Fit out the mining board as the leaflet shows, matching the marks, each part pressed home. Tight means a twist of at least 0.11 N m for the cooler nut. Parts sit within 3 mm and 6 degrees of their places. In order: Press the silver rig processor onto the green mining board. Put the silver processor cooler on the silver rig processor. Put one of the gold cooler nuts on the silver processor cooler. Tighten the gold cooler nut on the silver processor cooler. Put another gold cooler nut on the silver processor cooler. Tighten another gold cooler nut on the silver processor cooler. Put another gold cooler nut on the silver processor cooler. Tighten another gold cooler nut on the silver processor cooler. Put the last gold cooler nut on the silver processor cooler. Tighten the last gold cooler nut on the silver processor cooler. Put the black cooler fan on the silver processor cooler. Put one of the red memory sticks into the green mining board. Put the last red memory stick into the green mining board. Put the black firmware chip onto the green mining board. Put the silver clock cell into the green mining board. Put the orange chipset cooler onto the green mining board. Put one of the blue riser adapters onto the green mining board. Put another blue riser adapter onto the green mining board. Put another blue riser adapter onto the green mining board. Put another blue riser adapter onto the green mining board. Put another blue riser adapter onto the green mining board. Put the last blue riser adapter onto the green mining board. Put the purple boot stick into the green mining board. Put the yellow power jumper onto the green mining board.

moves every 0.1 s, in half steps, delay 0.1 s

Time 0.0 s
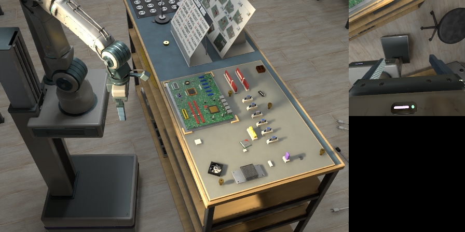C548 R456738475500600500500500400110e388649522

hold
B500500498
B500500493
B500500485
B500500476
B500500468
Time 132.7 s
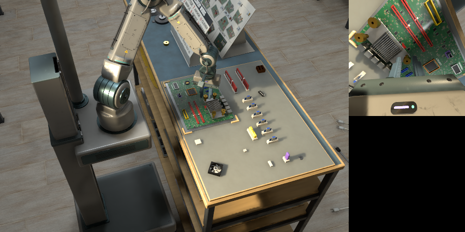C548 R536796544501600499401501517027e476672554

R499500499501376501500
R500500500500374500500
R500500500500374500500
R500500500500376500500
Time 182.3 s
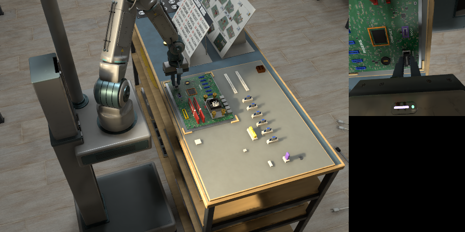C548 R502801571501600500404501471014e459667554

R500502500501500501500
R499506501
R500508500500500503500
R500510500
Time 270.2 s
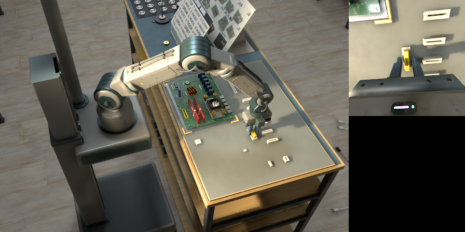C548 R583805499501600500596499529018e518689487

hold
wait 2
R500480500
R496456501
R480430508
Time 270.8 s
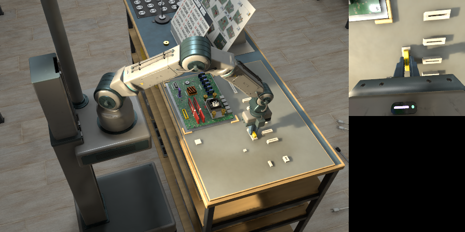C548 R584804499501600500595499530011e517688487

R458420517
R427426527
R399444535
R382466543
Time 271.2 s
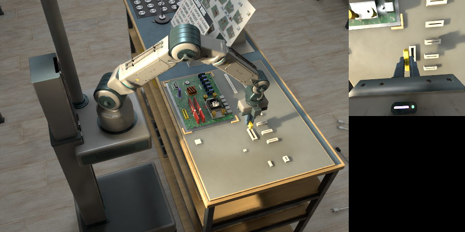C548 R575789502501600500595499530011e507676489

R376482546
R375494547
R375500547
R375502547
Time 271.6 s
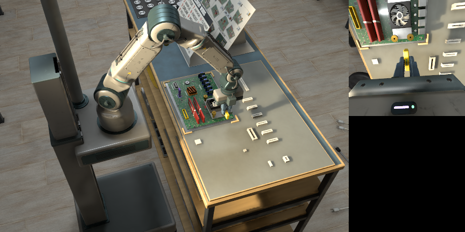C548 R551785511501600500596499530011e491663494

R376502546
R381512542
R392524539
R418542529
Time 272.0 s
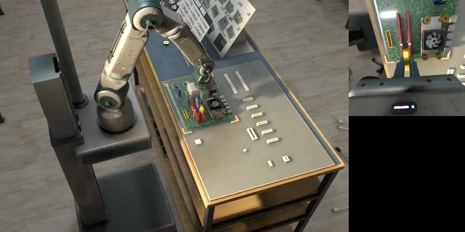C548 R525786520501600500595499530011e477656500

R445552520
R474550510
R491538502
R500522500
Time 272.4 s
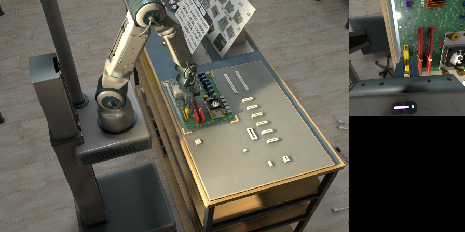C548 R513795525501600500595499530011e480657505

R500508500
hold
hold
R500502500500502503500
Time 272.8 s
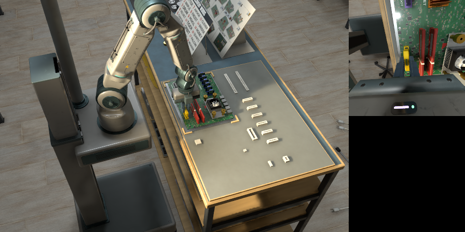C548 R512798525501600500595499530011e483658506

R501506501
R501508501
R500508500
R500510500
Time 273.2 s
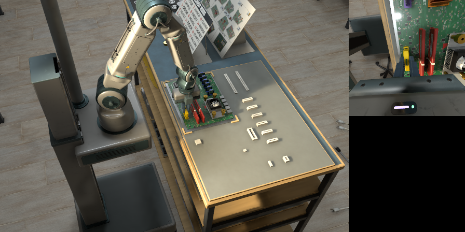C548 R513799525499600500596500529011e484659506

R500512500
R500514500
R500514500
R500514500
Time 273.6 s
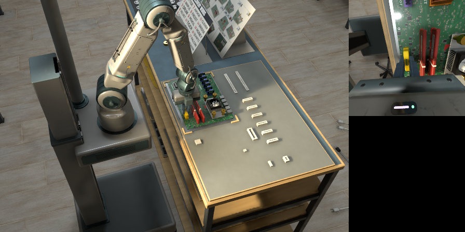C548 R512801525500600500596500529011e487661507

R500518500
R500522500
R500524500
R499516499
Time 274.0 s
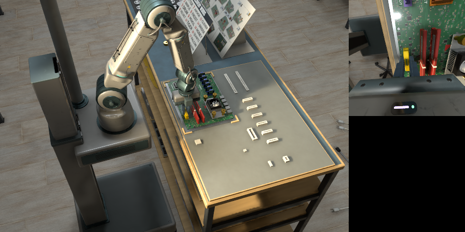C548 R513802525500600500596500529011e487661508

R499510499
R499504499
R499498499
R499496499
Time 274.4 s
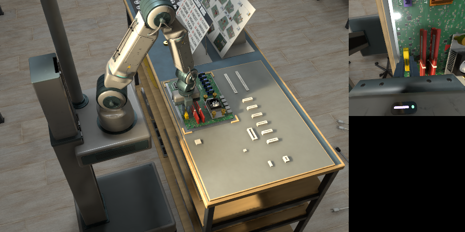C548 R513802525500600500596500529011e487661507

hold
hold
R500500500500500500500
hold
hold
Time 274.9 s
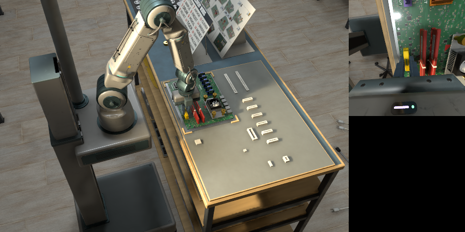C548 R513802525500600500596500529011e487661508

hold
R500500500500500500529
hold
hold
hold
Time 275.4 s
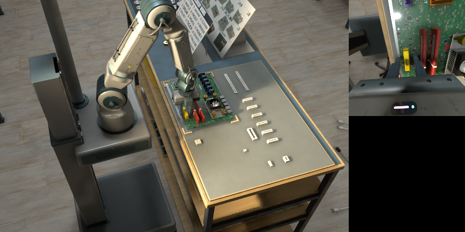C548 R513802525500600500596500529040e487661508

R499492499
R499472499500500503500
R500446500
R501420499500500500500
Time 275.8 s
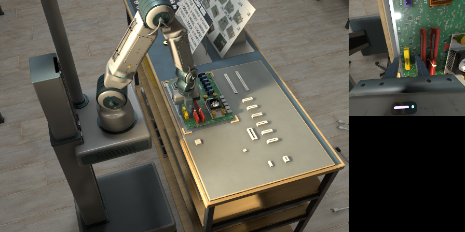C548 R512800525499600500596501529040e485659506

R501400501
R503384503
R505378506
R509380510500500500500
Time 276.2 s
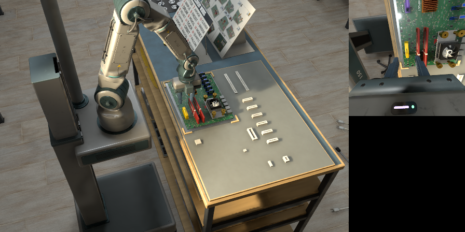C548 R513780525500600500596500529040e465651502

R515394516
R526424525
R534456531500500500500
R534482528
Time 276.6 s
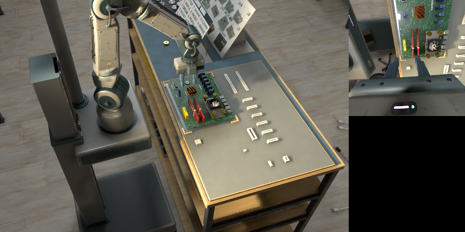C548 R515758528500600500596500529040e448649504

R525496521
R511500512
hold
R500500500
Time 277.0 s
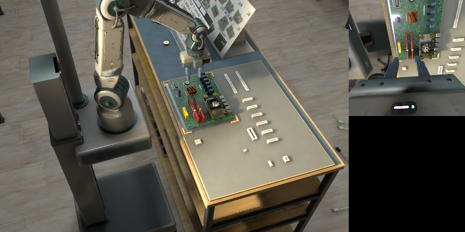C548 R521756533500600500596500529040e453649504

hold
hold
hold
hold
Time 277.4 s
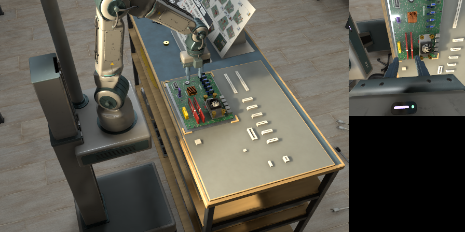C548 R521756533500600500596500529040e453649504

hold
hold
hold
hold
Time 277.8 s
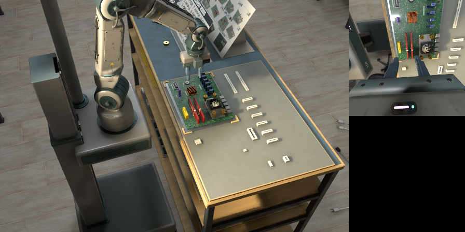C548 R521756533500600500596500529040e453649504

done
